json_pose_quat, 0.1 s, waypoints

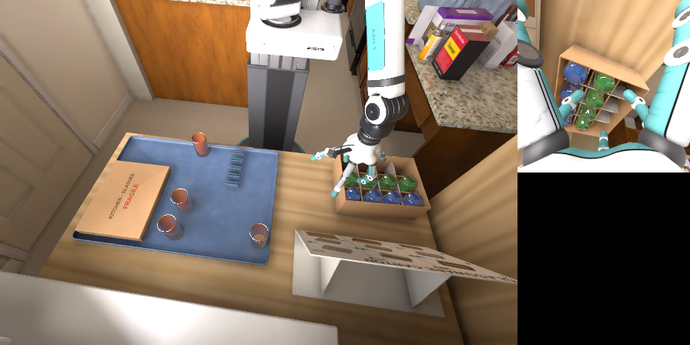R 522 284 942, 0 1 -100, -88 47 0, 158, tips 0 -118 127, 111 -36 129, 25 35 147, -69 95 129, -41 -13 147. Base. Camera 986 47 1552, -56 -6 -83, -14 99 2
{"arm": {"position": [0.522, 0.284, 0.942], "rotation": [0.001, -0.515, 0.857, 0.003], "gripper": 0.158, "thumb": [0.000, -0.118, 0.127], "index": [0.111, -0.036, 0.129], "middle": [0.025, 0.035, 0.147], "ring": [-0.069, 0.095, 0.129], "little": [-0.041, -0.013, 0.147]}, "base": [0.000, 0.000, 0.000]}

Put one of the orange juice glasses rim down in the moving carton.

{"arm": {"position": [0.554, 0.220, 0.951], "rotation": [0.000, -0.275, 0.961, 0.003], "index": [0.111, -0.036, 0.130], "little": [-0.041, -0.014, 0.147]}}
